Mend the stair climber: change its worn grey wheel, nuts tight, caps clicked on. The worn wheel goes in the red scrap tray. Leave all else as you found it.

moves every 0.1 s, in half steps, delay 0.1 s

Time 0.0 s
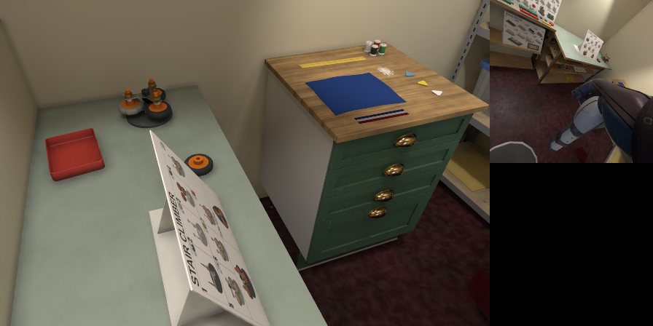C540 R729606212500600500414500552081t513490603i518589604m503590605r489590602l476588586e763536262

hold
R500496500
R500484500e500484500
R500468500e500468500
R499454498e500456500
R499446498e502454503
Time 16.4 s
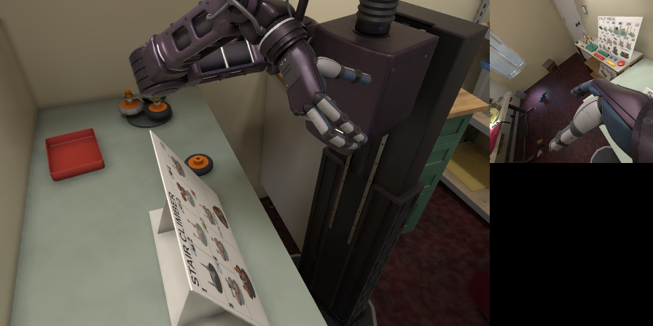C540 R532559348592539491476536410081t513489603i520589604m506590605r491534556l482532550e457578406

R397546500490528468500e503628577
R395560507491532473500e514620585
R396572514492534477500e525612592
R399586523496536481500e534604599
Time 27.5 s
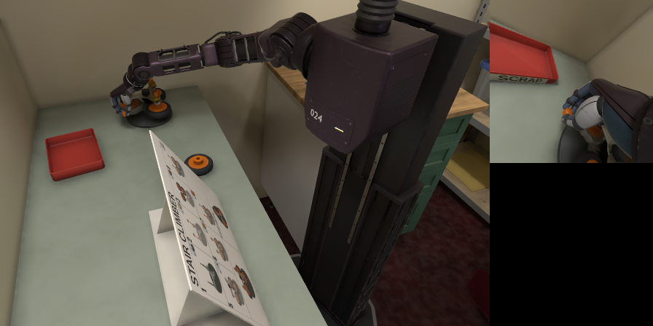C540 R401664500500600500405500530006t512529604i520548606m505548605r492536547l482535543e490607500

R505564441500488500500
R505556458500492500500t501508498i498494498m500496499
R504540478
R503530489
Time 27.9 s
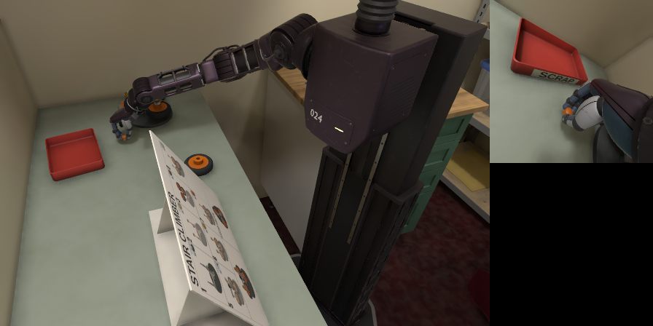C540 R402677488500600500402500521006t512529604i520548606m505548605r492536547l482535543e489615494

R500516497t502509497
R501510499
hold
hold
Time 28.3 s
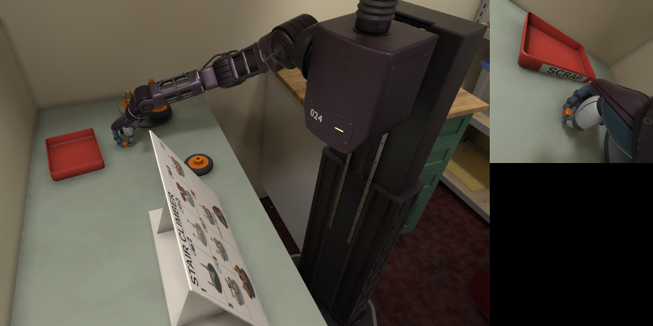C540 R402681487500600500402500521007t512528604i520547606m505547606r492536547l482535543e489618492

R501502499500498500500t501505499i500497499m500498499
Rt499500500i500499500m500499500
Rt500498500i500502500m500502500
R501500499t500496500i500505500m500505500
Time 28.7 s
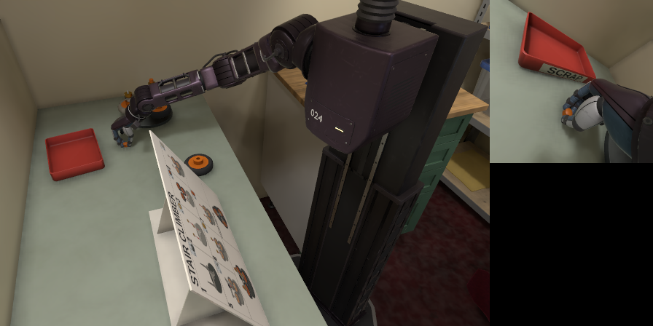C540 R402681487500600500402500520008t512527604i520547606m505547606r492536547l482535543e489618492

R501496499t501493500i500511500m500511500r500500501l500500501
R501488499500502500500t501492500i500511500m500511500r500497503l501498502
R501472499t501496500m500506500r500498505l500498504
R503458503500502500500t500501500i500501500m500501500r500499503l500499503
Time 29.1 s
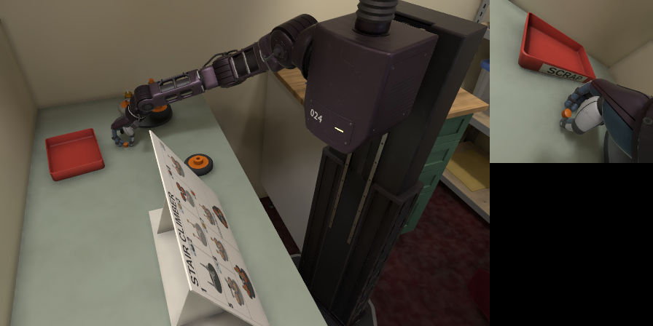C540 R402681487500600500402500520024t512521604i520557606m505557605r492535548l482534544e489617492

R505442517500506500500m500498500r500500502
R508430536500512500500i500498500r500500502l500500501
R514424563500520500500l500500501
R521426587499526499500r500500502l500500501
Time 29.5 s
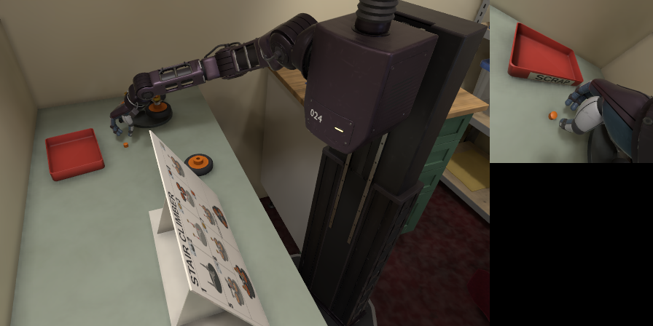C540 R403670491500600500403500525024t513521604i520558605m505557605r492533552l482533547e491612498

R523434604500532500500r500500503l501500503
R525446610501534499500
R527456614501536499500
R528462619501538499500
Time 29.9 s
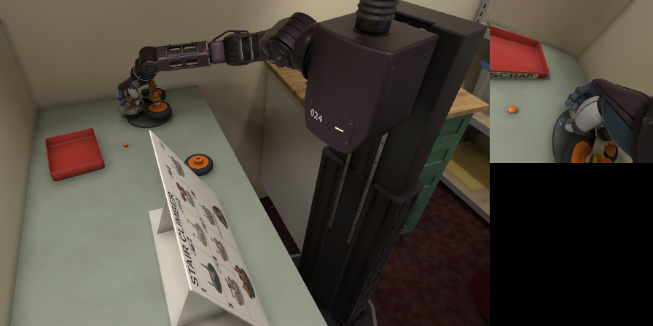C540 R407657510500600499410500544023t513521604i520557605m505557605r492533555l482533550e496606504

R526470620501538499500
R526474620501538499500e491476505
R524482606503534500500e487476504
R521488587503528500500
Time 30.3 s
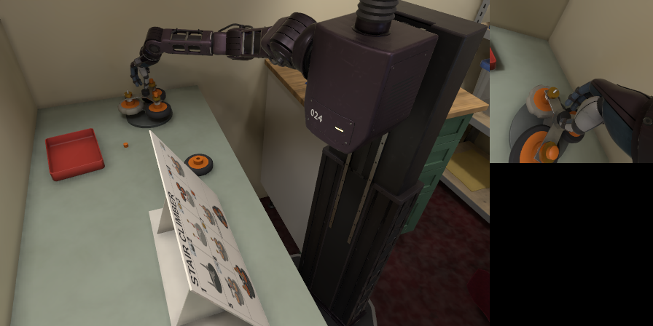C540 R412650534500600499424501565023t513521604i520557605m505557605r492533556l483533550e497602506

R517496563503522500500
R511500541501514499500
R505502520500508500500
R503502506
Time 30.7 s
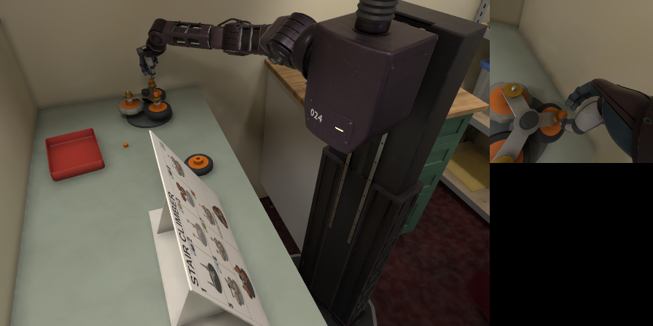C540 R415649548500600499435501576023t513521604i520557605m505557605r492533556l483533550e494599506

hold
R503498497503500500500
R503498497
hold
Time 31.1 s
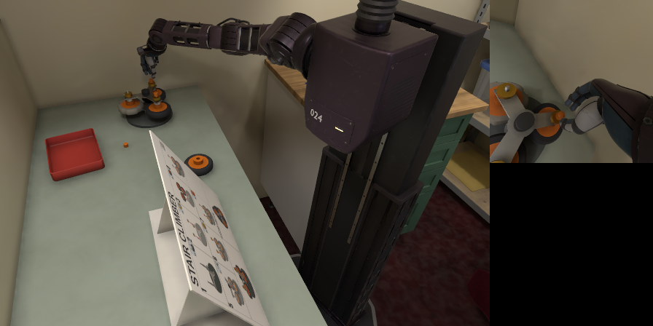C540 R415649549500600499436500577023t513521604i520557605m505557605r492533556l483533550e494599506

hold
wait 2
R499498496
hold
hold
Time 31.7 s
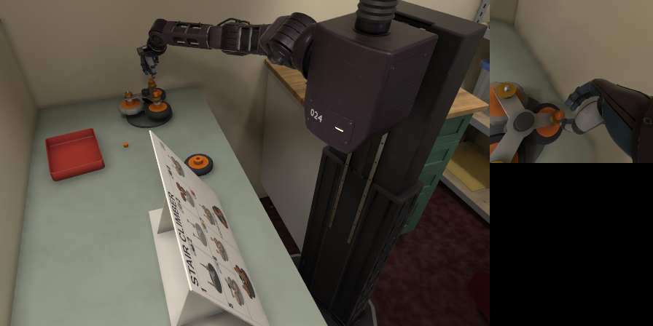C540 R415649549500600500436500577023t513521604i520557605m505557605r492533556l483533550e494599506

hold
R502510496
R502522496
R502526496
R502522496t500505500i500495500m501495500
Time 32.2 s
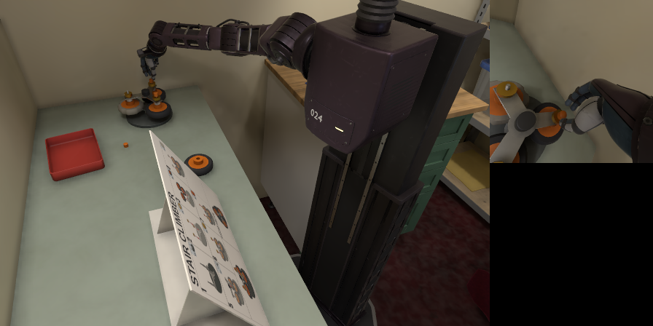C540 R415652549500600500436500577023t513521604i520557605m505557605r492533556l483533550e493600505

R503514497
R503508497t500505500i500494500m500495500
Rt500504500i500494500m500494500
Rt500504500i500494500m500495500
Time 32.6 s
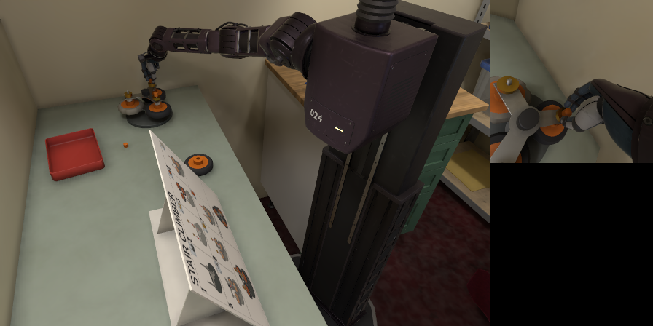C540 R415655549500600500436500577013t513526605i520552606m506552605r492533556l483533550e492601504

hold
Rt501507498i499496498m500497498r500500499l500500499
Rt502515494i498493497m499494496r500500497l500500498
Rt502521491i498490496m499491495
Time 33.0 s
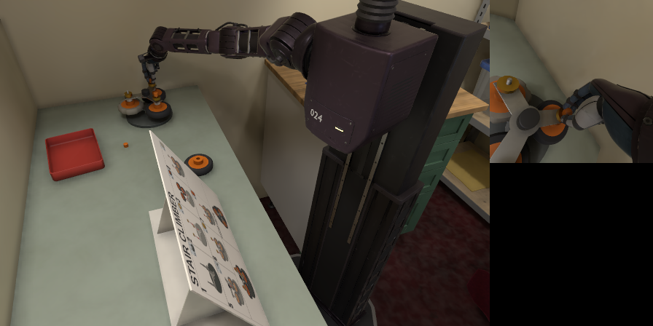C540 R415655549500600500436500577008t513528605i520548606m506548605r492533555l482533550e492601504

R502494496r500500497l500500498
R502490496i498489496m500491496l500500498
R500488497r500500498
R500488497r500500498l501500498
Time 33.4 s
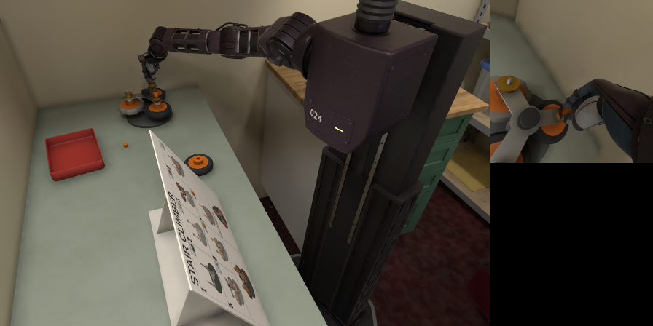C540 R415655549500600500436500577005t513530604i521548605m506548605r492533552l482533547e493601504

R502486496
Rt503520492r500500498l500500498
R503496497
R500494497
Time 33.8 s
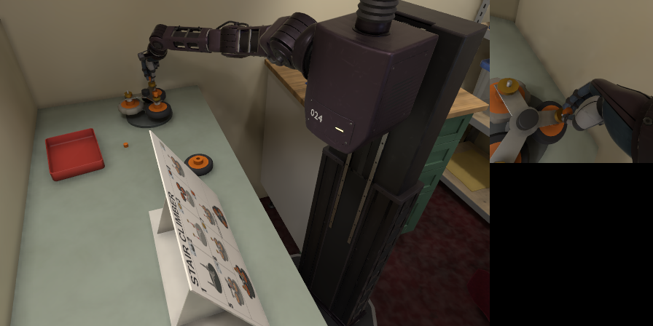C540 R415653549500600500436500577005t512530604i521547605m506548605r492533550l482533545e493601505

R500486497r499501499l500501499
R502482496
R503486497
Rr500501499l500501499
